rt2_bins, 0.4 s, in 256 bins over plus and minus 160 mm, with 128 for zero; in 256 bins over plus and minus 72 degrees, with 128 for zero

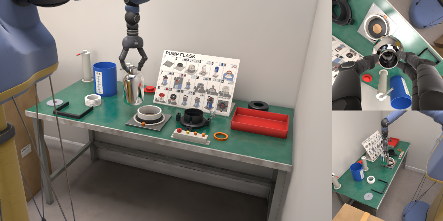R 699 -235 291, 1 1 -100, -58 82 0, 43, tips 0 -33 176, 15 32 178, -15 34 178. Base. Camera -838 -968 846, 85 30 -43, 34 -94 2

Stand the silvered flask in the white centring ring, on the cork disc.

0 112 60 134 128 128 128 208 128 128 128 128 128 128 128 128 128 128 128 128
